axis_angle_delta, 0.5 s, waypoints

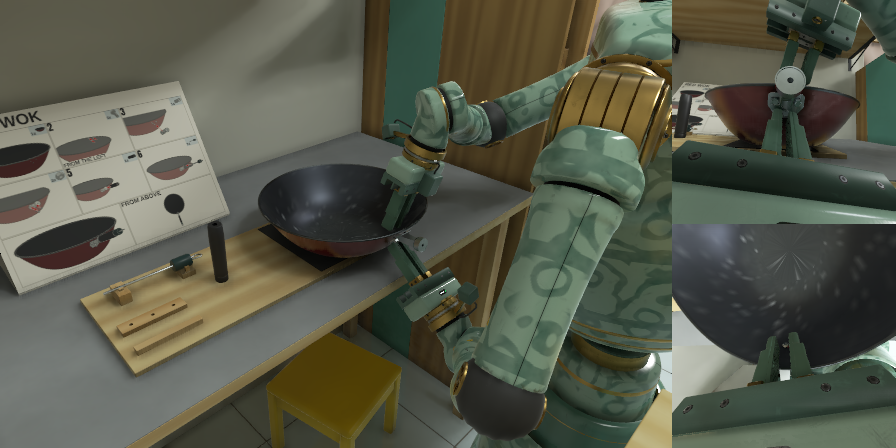R 376 141 101, 25 18 -95, -9 -97 -21, 15. L 356 153 57, 80 -21 56, -17 -98 -13, 7. Base. Camera 24 830 537, 49 -71 -50, -82 -57 1

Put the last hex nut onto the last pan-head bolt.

right position: 0.2 0.2 -1.1; rotation: 0.68 -0.17 -0.72 0.1
left position: 0.0 0.0 0.0; gripper: 0.0
base: 0.0 0.0 0.0
